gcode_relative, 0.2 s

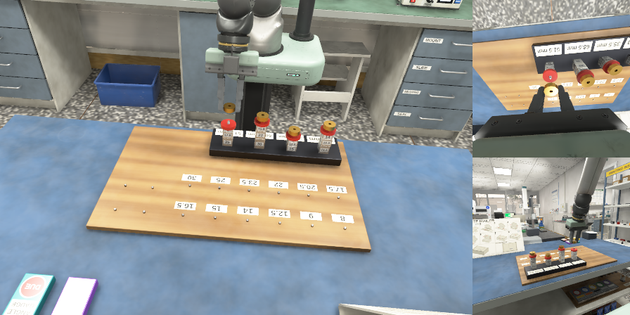R 501 -65 146, 31 0 -95, 1 100 0, 27. Base. Camera 1186 -27 579, -76 -2 -65, -6 100 5

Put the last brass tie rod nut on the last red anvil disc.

G91 G1 X-0.5 Y-0.8 Z-10.3 A0.0 B0.0 C0.0 S1.4
